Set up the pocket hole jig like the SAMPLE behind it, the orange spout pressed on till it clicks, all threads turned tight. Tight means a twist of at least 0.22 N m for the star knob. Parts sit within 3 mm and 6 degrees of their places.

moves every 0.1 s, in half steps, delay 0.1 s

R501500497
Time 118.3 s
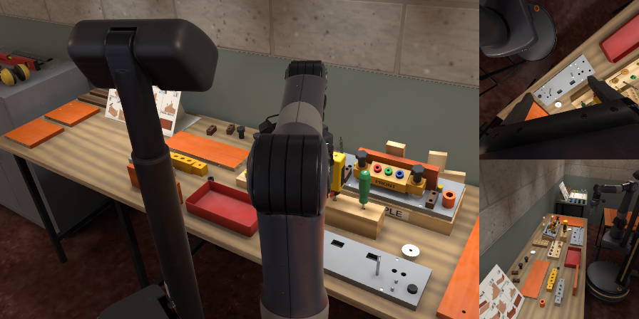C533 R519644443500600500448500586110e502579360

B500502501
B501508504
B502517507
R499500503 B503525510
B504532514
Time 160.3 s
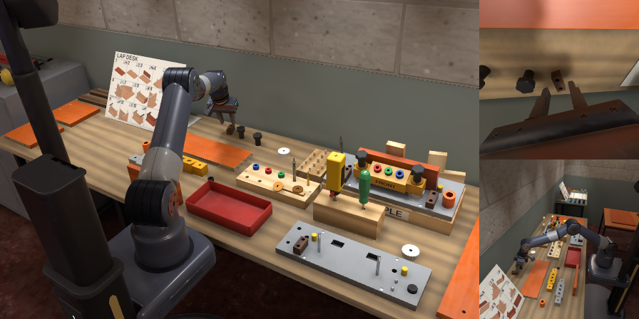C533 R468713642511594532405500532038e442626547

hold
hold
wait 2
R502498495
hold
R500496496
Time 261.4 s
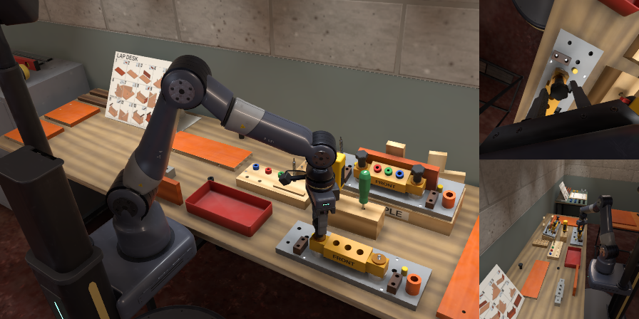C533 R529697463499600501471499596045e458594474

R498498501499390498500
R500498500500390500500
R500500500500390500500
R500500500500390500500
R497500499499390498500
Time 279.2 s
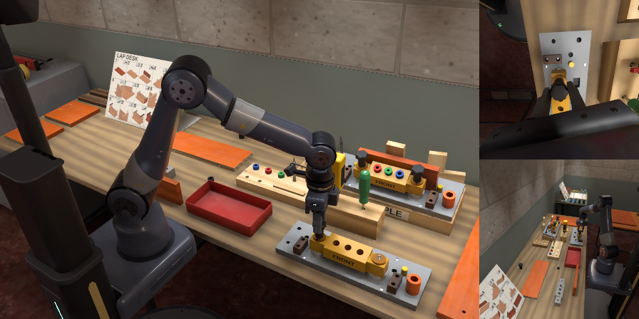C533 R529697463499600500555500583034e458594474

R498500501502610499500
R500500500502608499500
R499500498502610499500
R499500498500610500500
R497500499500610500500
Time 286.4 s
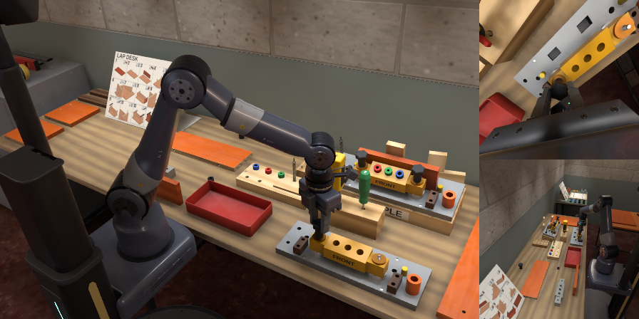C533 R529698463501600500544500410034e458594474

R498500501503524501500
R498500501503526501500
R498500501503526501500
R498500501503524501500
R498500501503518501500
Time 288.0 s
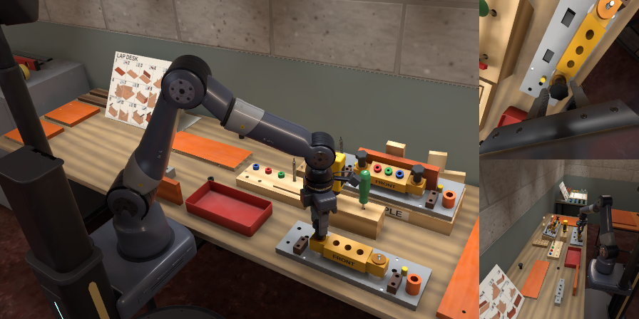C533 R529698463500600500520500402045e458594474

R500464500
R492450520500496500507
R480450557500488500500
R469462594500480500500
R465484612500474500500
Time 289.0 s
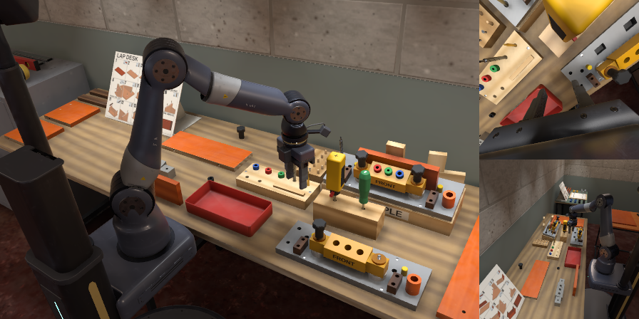C533 R517687505501600499554499416052e444587490

R464500619500460500500
R463500622500458500500
R463500622503456501500
R463500622503456501500
R463498622501456502500
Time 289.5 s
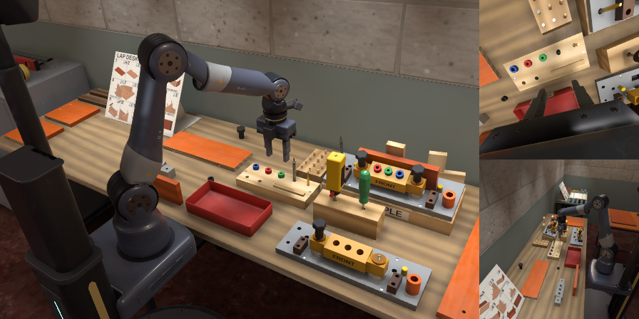C533 R507687538501600500582499443052e442588502

R464500619501454502500
R464500619502454499500
R464498619502456499500
R464498619501456502500
R463500622501456502500
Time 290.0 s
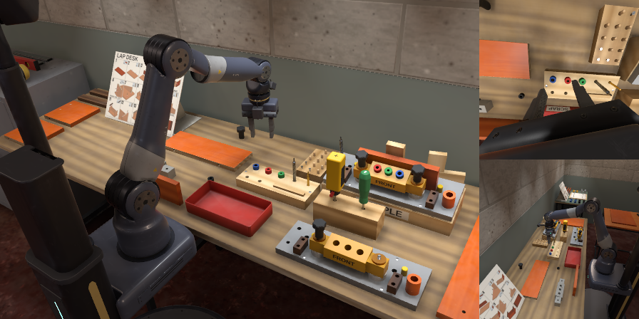C533 R499687569501600500598499479052e443593514

R463500622502458499500
R462498620502460499500
R462498620501462502500
R464500619501464502500
R464500619502466499500
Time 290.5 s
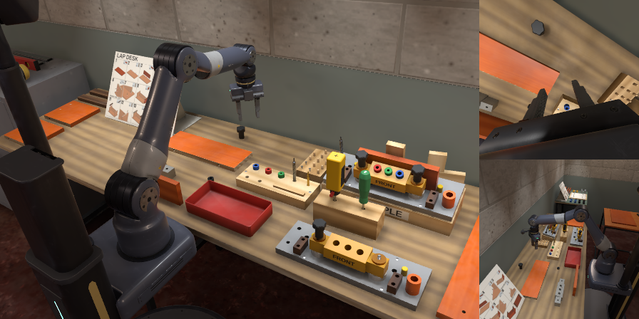C533 R488687606500600499598500522052e444609539

R466516611502468499500
R473550592503470501500
R481576564503476501500
R489580532502482499500
R498564510502488499500
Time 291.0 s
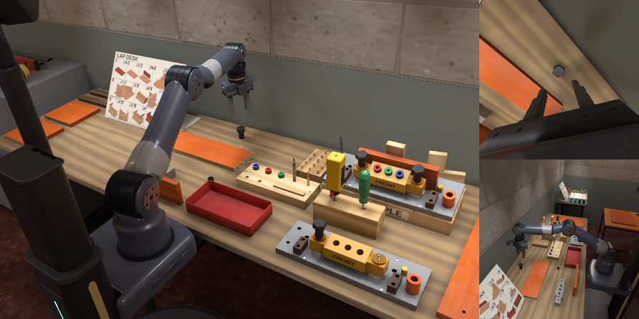C533 R480699631500600500588500547052e444631555

R502542499
R503522496500498500500
R501506497
hold
hold
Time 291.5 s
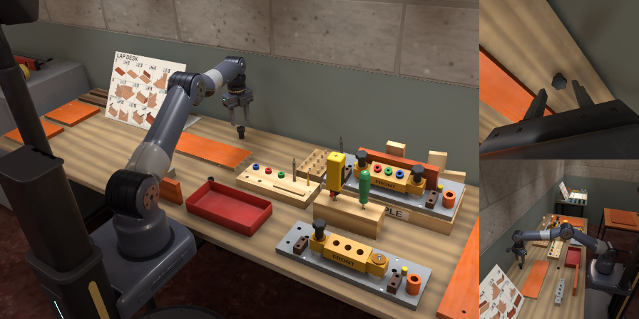C533 R480708631500600500586500551052e444633556

hold
hold
R502498495
hold
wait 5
R500516500501502502500
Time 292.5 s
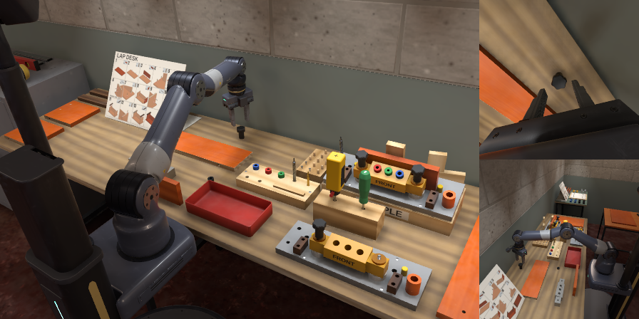C533 R481708631500600500586500551052e444633556

R501532502501504502500
R500534500
R499526498502500499493
R499518498
R499512498
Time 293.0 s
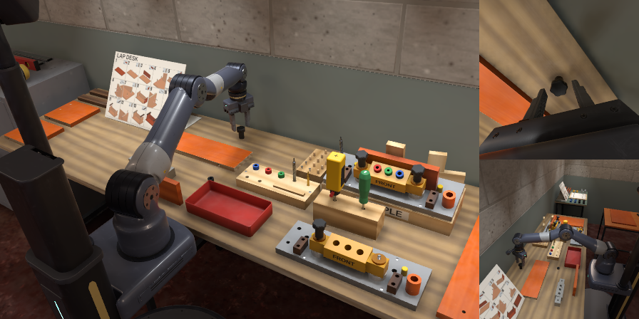C533 R481715631500600500587500550045e445636557

R501508497
R501506497
hold
R499500498
R499498498500500500485
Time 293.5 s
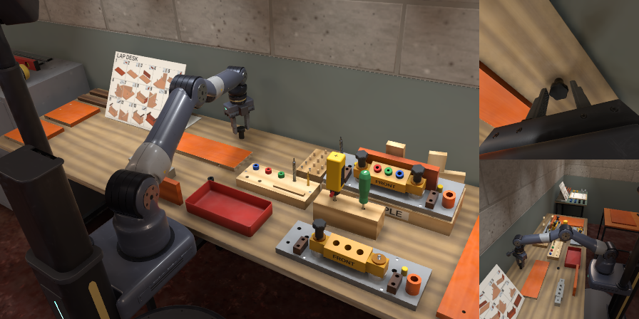C533 R481717631500600500587500550045e445636557

hold
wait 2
R501498497500500500492
hold
hold
R501488497
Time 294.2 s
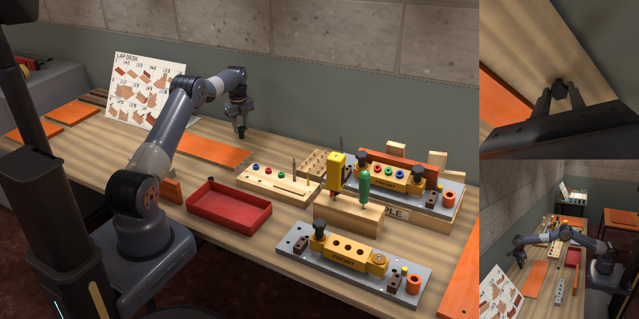C533 R481717631500600500587500550034e445637557

R501470497
R501436497500494500500
R502406495500486500500
R503386487500482500500
R505376484500478500500
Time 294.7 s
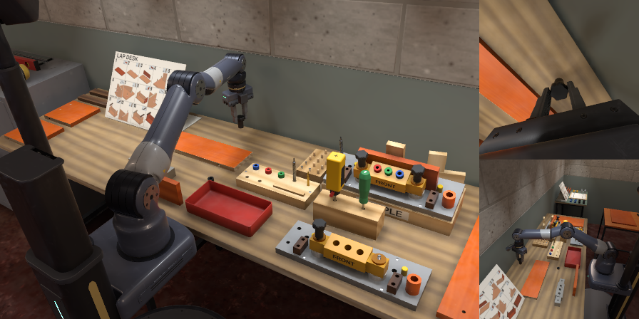C533 R481698631500600500582500557034e444630554

R510376475500476500500
R513376464500474500500
R519384450500472500500
R527394437498470501500
R534406420498466501500
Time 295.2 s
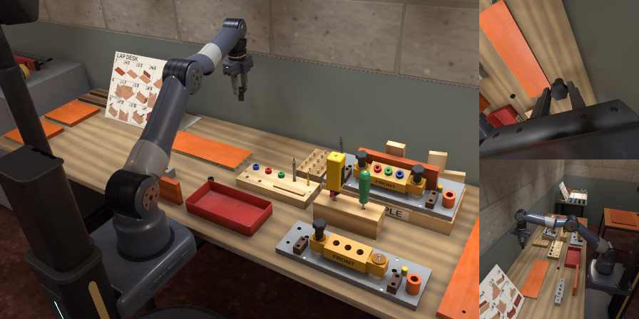C533 R485669622500600501567500574034e444620548

R538422407500464500500
R543446395500466500500
R551464387500464500500
R551482383500462500500
R550494381498462501500
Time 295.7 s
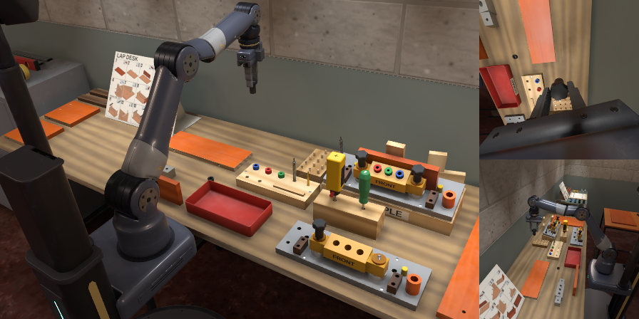C533 R498653591499600501535499594034e444599525

R551498380497460499500
R551498383499460498500
R549498384500460500500
R551498383500458500500
R552500382499456498500
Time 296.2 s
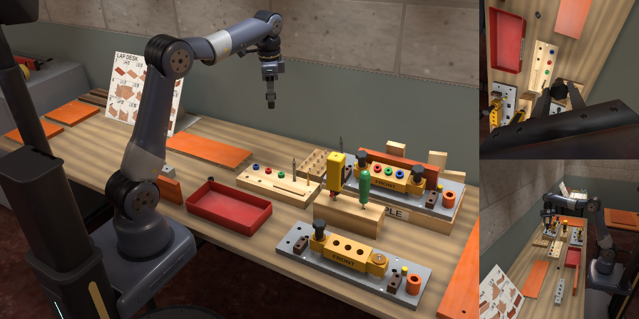C533 R511653559499600501497499600034e444591507

R551498383497458499500
R551498383497458499500
R549500384500458500500
R551498383500458500500
R551498383499458498500
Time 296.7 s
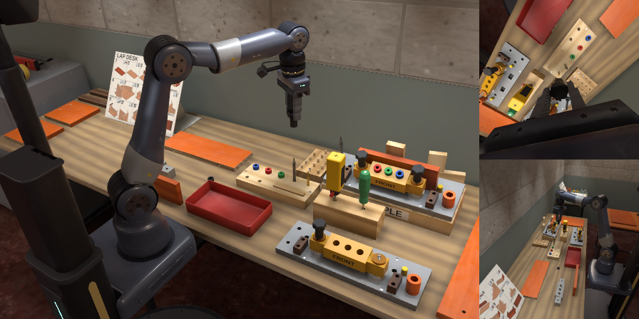C533 R525653526499600500458499591034e446589495

R550500385497458499500
R550498385497460499500
R550498385500460500500
R550500385500460500500
R551500383499462498500
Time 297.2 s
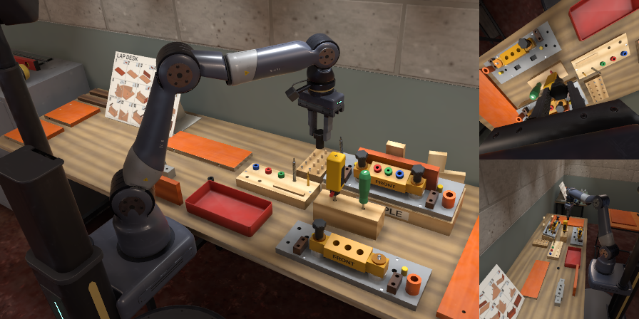C533 R538653494499600500427499568034e454591485

R551500384497464499500
R550502385497464499500
R550508385500466500500
R548520386500468500500
R548534391499468498500
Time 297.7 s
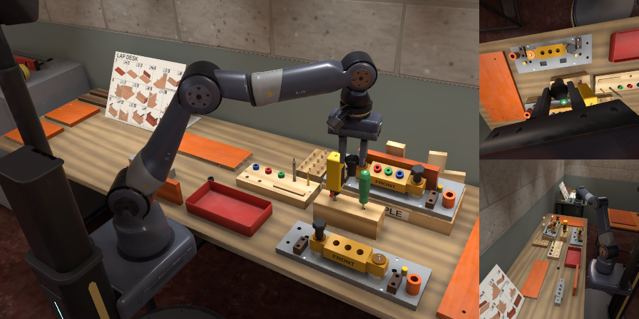C533 R552655461499600500409499541034e468601473

R544554401499470498500
R538576411499474498500
R529596434497476499500
R520606454497478499500
R511596477500482500500
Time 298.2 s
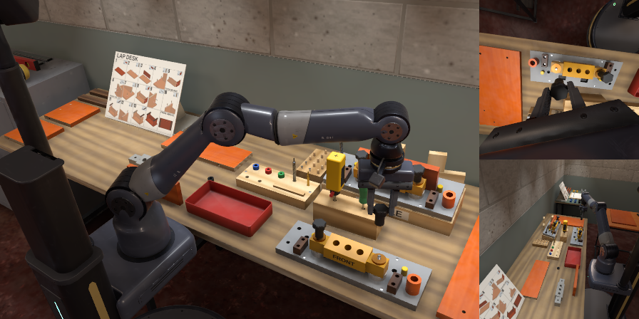C533 R561678440500600499401500517034e479615463

R502576490500488500500
R499552498499494498500
R499530503
R499512503
hold
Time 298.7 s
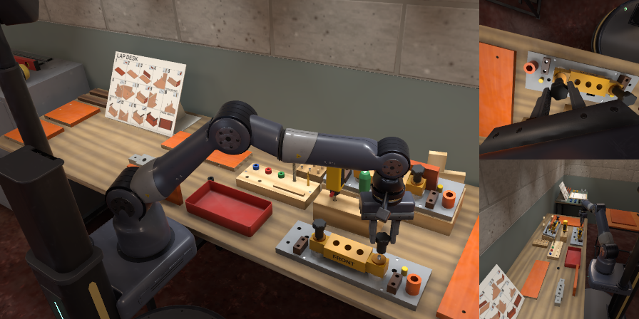C533 R562691438500600499401500511034e481618462

R498498501
hold
hold
hold
R496498502
R496498504
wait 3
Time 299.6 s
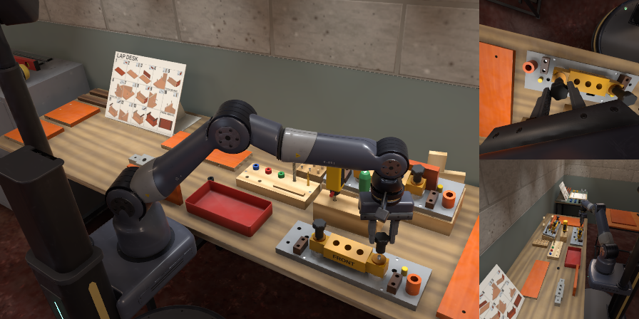C533 R561691439500600499401500511034e481617462

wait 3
R498504501500498500500
R498512501501498502500
R496516502
R498514501
R498510501
R498510501
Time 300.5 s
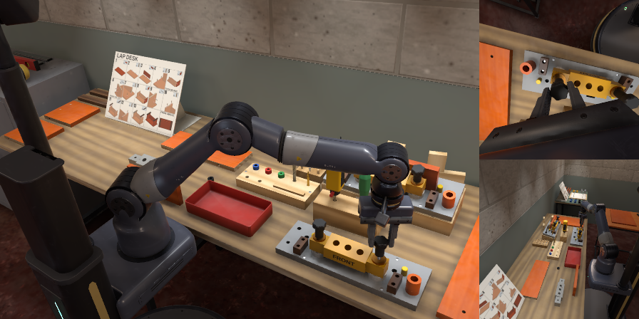C533 R561695439499600500401499510034e482618462

R498508501
R498506501
hold
R497500499
hold
hold
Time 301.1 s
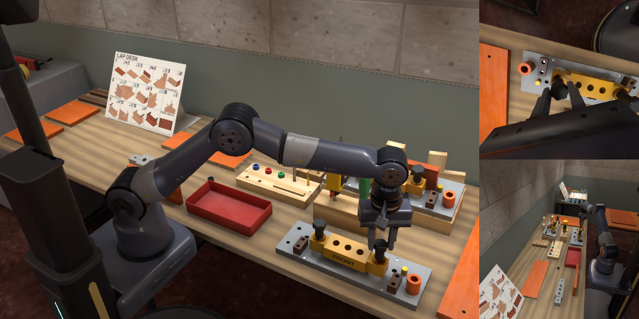C533 R561697439499600500401499510034e482619462

R497500499500542500500
R497500499500584500500
R497500499500600500500
R498500501500602500500
R498500501500602500500
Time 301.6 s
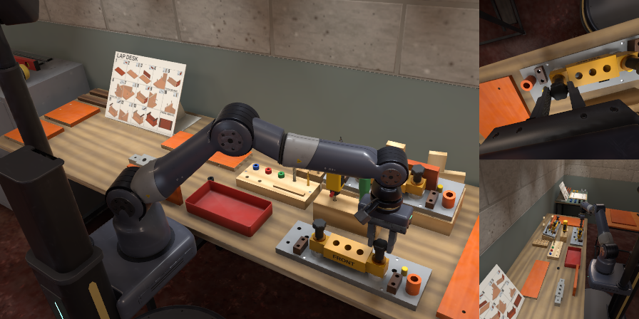C533 R561697439499600500430499571034e482619461

R498500501500604500500
R497500499502600499500
R497500499502600499500
R497500499501600502500
R497500499501604502500
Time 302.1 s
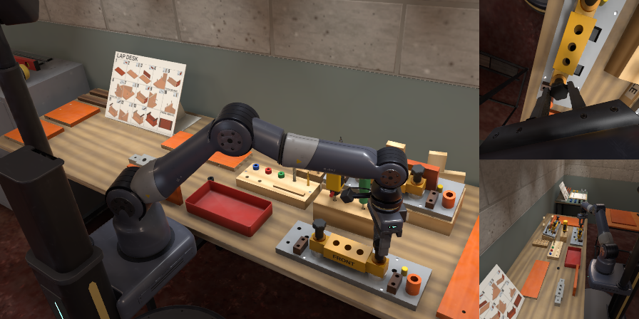C533 R561697439500600501519499598034e482619461

R497500499502602499500
R499500498502600499500
R499500498502600499500
R499500498502602499500
R499500498502602499500
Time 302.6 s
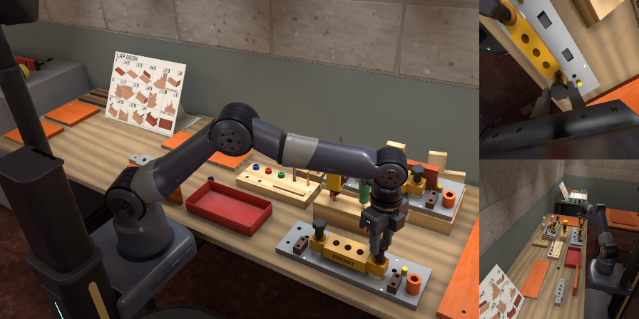C533 R561697439500600501591500540034e482618461

R499500498502602499500
R499500498500602500500
R499500498500602500500
R499500498500604500500
R499500498500602500500
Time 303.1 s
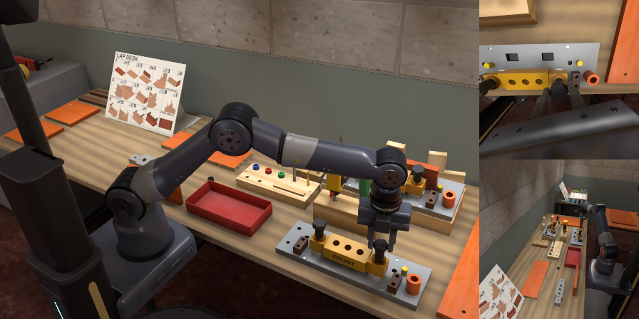C533 R561697439501600501585500447034e481618461

R499500498500602500500
R499500498500602500500
R497500499500602500500
R497500499500594500511
R497500499500560500500
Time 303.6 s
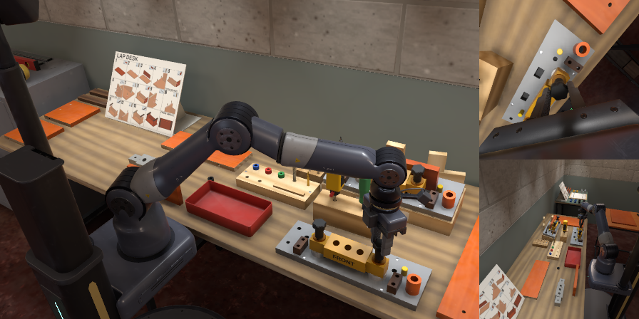C533 R561697439500600500508500400041e481618462

R500498500500522500500
hold
hold
hold
R498498501500454500500
R498498501500408500500
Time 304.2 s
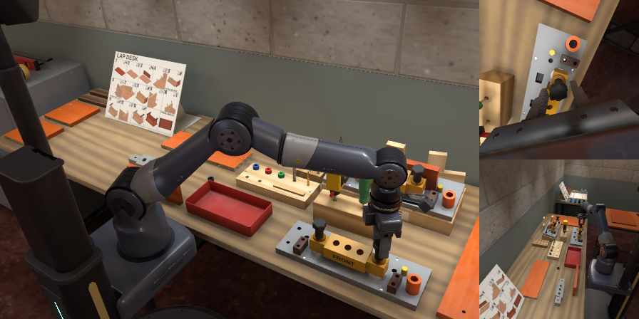C533 R561697439500600500502500400045e482618461

R498498501500390500500
R498498501500390500500
R498498501500390500500
R498500501500392500500
R498500501500390500500
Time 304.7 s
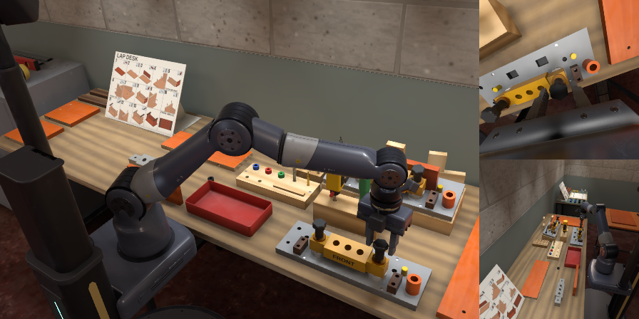C533 R561697439500600500587500450045e482618461

R498498501500392500500
R498498501500392500500
R498498501500390500500
R498498501500392500500
R498498501499390498500
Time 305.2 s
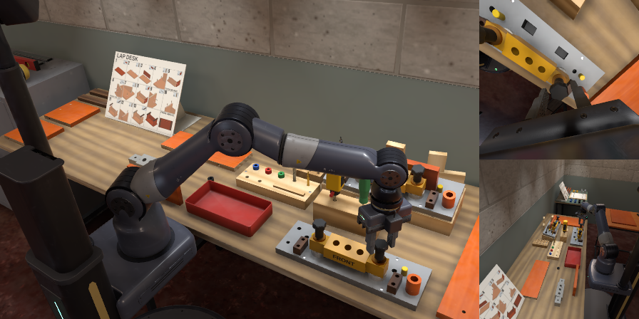C533 R561697439500600500587500549045e482619461

R498500501499392498500
R498498501500392500500
R498498501500392500500
R497498499500390500500
R497498499500390500500
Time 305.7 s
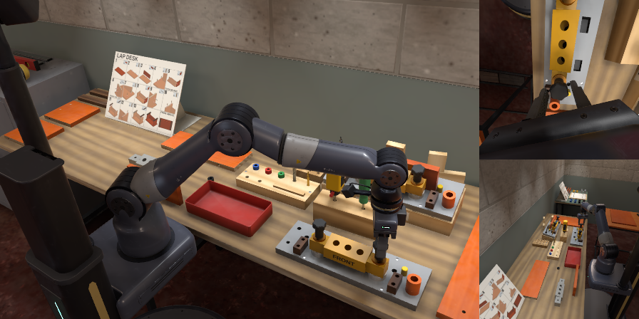C533 R561697439500600501514499599045e482618461

R498498501500390500500
R498500501500392500500
R498500501499390498500
R498498501499390498500
R498496501500392500500
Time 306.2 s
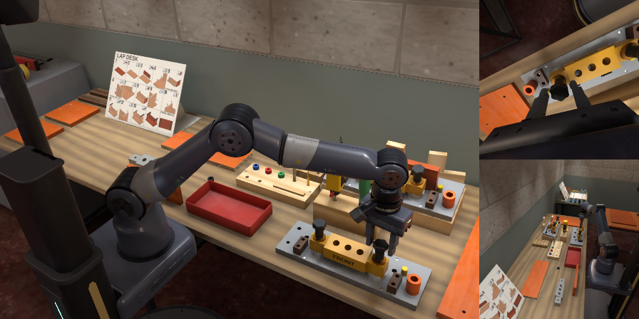C533 R561697439500600501416500554045e482618461

R498498501500390500500
R498500501499390498500
R498498501499392498500
R498498501500390500500
R500498500500392500500
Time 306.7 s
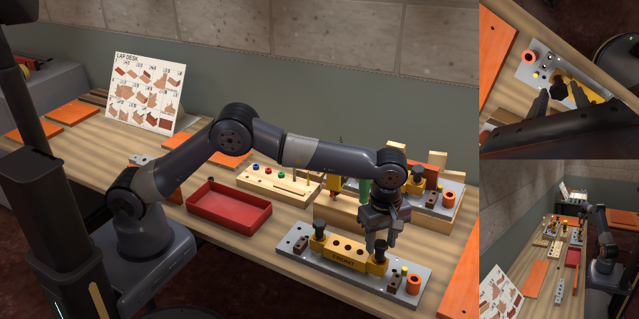C533 R561697439500600500411500454045e482619461

R498498501499400498485
R498498501499436498500
R498498501500478500500
hold
R497500499500500500493
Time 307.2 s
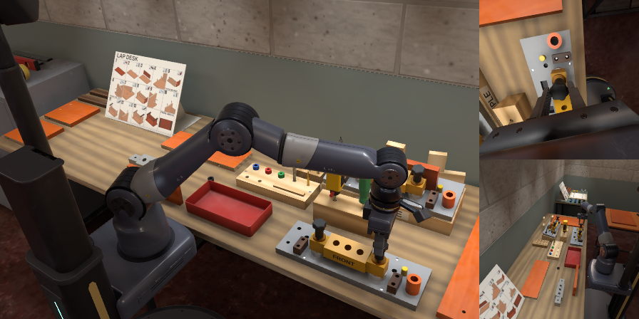C533 R561697439500600500452500412034e482618461

hold
hold
R497500499500546500500
R497500499500592500500
R497500499500608500500
R497500499500610500500
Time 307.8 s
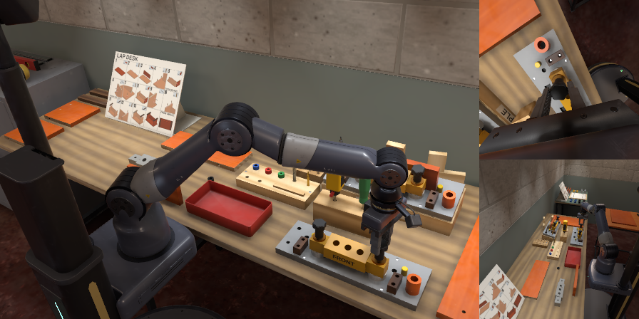C533 R561697439500600500413500450034e482618461

R497500499500610500500
R497500499500608500500
R497500499501610502500
R497500499501610502500
R497500499500608500500
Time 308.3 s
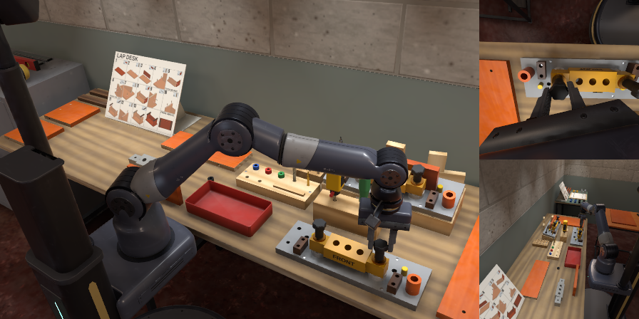C533 R561697439500600500413500549034e482619461

R497500499500610500500
R497500499500612500500
R497500499500612500500
R499500498501610502500
R499500498501610502500
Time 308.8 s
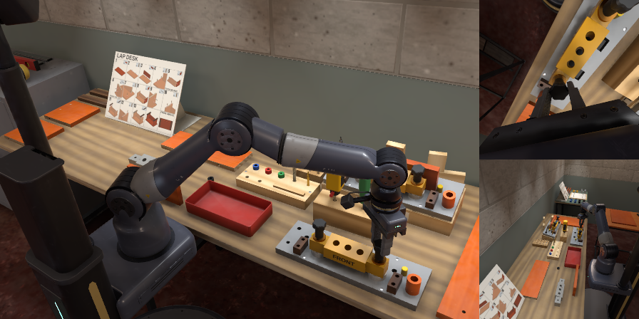C533 R561697439500600500498500600034e482619461

R499500498500610500500
R499500498500610500500
R499500498500610500500
R499500498500610500500
R499500498500612500500
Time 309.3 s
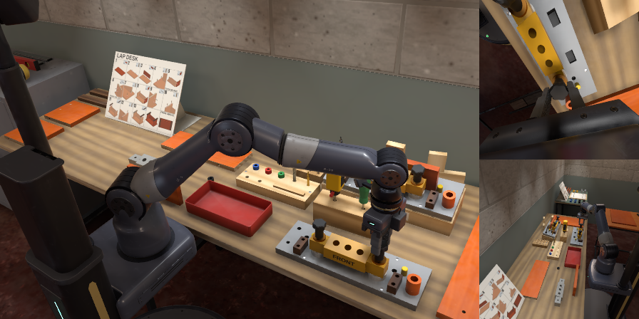C533 R561697439500600500585500553034e482619461

R499500498500610500500
R499500498500608500500
R499500498500610500500
R499500498500610500500
R499500498500608500500
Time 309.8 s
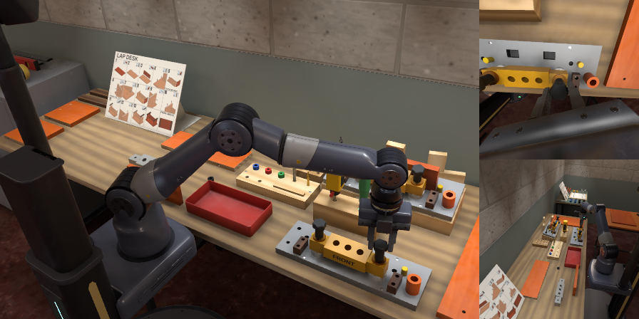C533 R561697439500600501589500454034e482619461

R497500499500610500500
R497500499500610500500
R497500499500612500500
R497500499500602500511
R499500498500566500500
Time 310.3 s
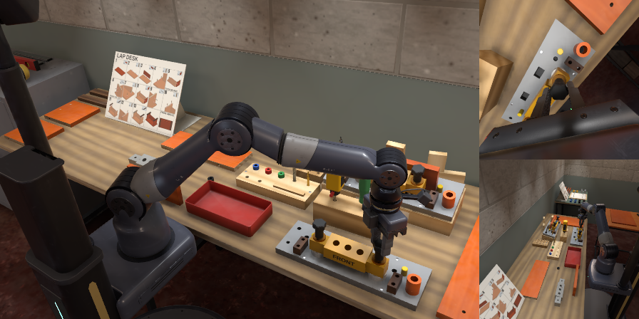C533 R561697439500600500507500400037e482618461

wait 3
R498498501500500500500
hold
hold
R498498501500454500500
R498498501500408500500
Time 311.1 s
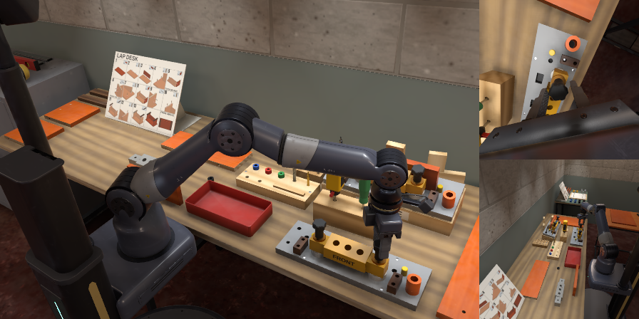C533 R561697439500600500501500400045e482619461

R498498501500392500500
R498498501500390500500
R498498501499390498500
R498500501499392498500
R498498501500392500500
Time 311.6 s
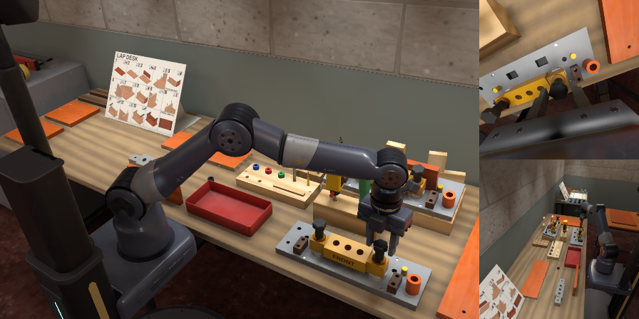C533 R561697439500600500586500449045e482618461

R498498501500390500500
R498498501500390500500
R498498501500392500500
R498498501500390500500
R498500501500390500500
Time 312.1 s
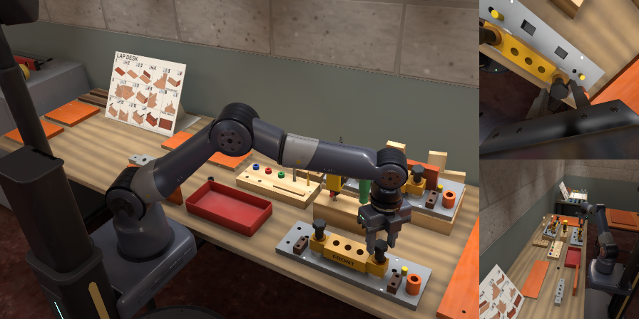C533 R561697439500600501588500548045e482619461

R498500501499390498500
R498498501499390498500
R498496501500392500500
R498498501500390500500
R498500501500390500500
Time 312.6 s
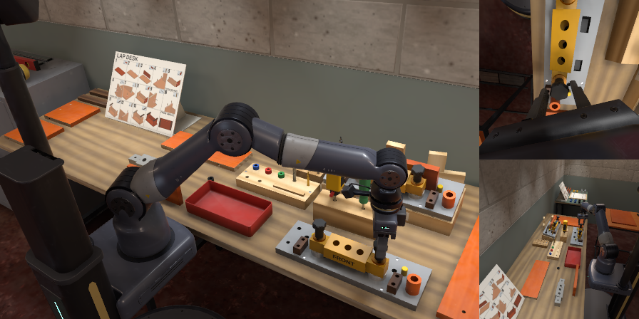C533 R561697439500600501504499600045e482619461

R497498499500390500500
R497498499500390500500
R498498501499392498500
R498498501499390498500
R498498501500392500500
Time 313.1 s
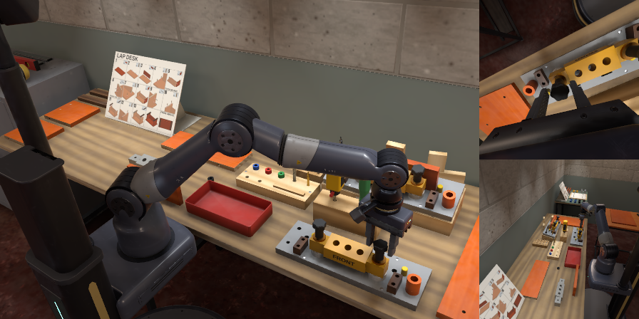C533 R561697439500600501416500554045e482619461

R498500501500392500500
R498500501499392498500
R498498501499392498500
R498498501500390500500
R498498501500390500500
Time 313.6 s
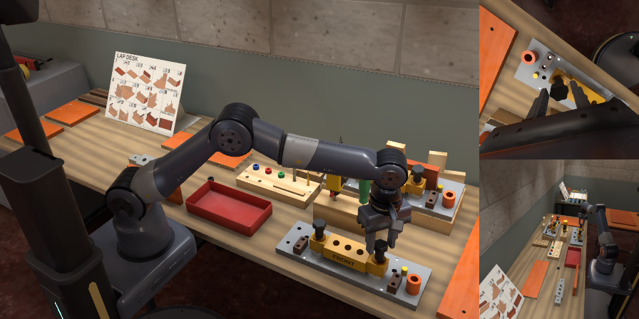C533 R561697439500600500411500455045e482619461

R498498501499398498500
R498498501499438498500
R498498501500478500500
hold
R500498500500500500485
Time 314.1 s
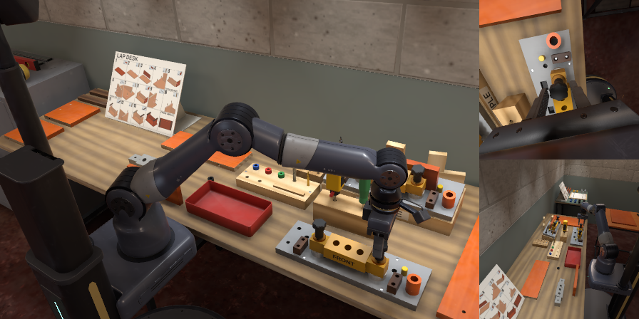C533 R561697439500600500451500413045e482619461

hold
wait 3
R497500499500500500494
hold
hold
R497500499500546500500
